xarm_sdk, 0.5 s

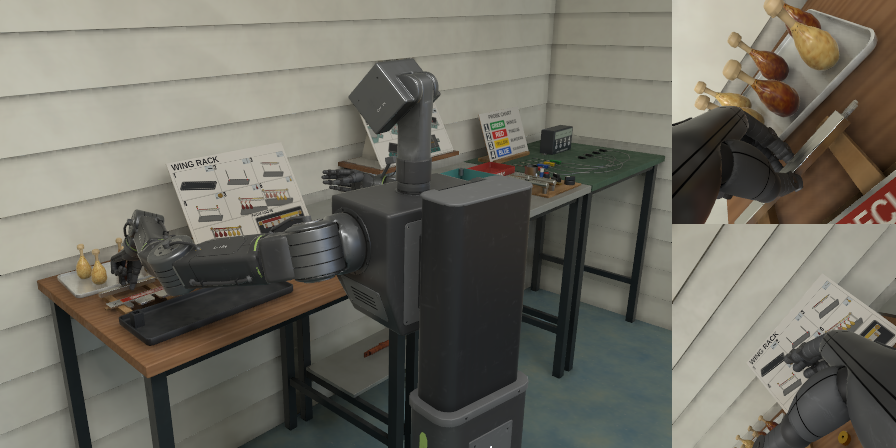R 526 -140 1121, 35 94 6, 94 -35 -1, 81, tips 13 -10 103, 18 89 104, 3 90 105, -11 90 102, -24 88 86. L 718 348 886, -2 16 -99, -99 -12 0, 7, tips 13 -33 105, 18 -53 107, 2 -52 106, -8 -34 55, -18 -33 50. Base. Camera -794 768 1534, 78 -54 -32, -58 -82 -2
right.set_servo_cartesian([525.7, -139.7, 1121.1, -10.9, -86.6, -99.5])
right.set_gripper_position(850)
right.move_thumb(12.5, -10.3, 103.3)
right.move_index(17.8, 89.0, 104.3)
right.move_middle(3.3, 89.6, 105.3)
right.move_ring(-10.6, 89.9, 102.2)
right.move_little(-23.6, 87.8, 85.8)
left.set_servo_cartesian([718.1, 347.9, 886.4, -179.9, 9.2, -82.9])
left.set_gripper_position(70)
left.move_thumb(13.1, -33.0, 105.1)
left.move_index(18.0, -52.7, 106.6)
left.move_middle(2.1, -51.9, 105.7)
left.move_ring(-8.3, -33.7, 55.3)
left.move_little(-18.2, -33.0, 49.9)
base.move(0.0, 0.0, 0.0)

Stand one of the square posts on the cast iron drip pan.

right.set_servo_cartesian([525.4, -139.5, 1121.4, -9.3, -86.5, -101.2])
left.set_servo_cartesian([717.9, 348.0, 932.0, -179.9, 9.2, -82.9])
left.set_gripper_position(0)
left.move_thumb(14.1, -52.2, 97.1)
left.move_index(17.4, -43.6, 103.8)
left.move_middle(3.1, -43.2, 101.7)
left.move_ring(-8.4, -33.9, 56.1)
left.move_little(-18.1, -33.1, 50.4)
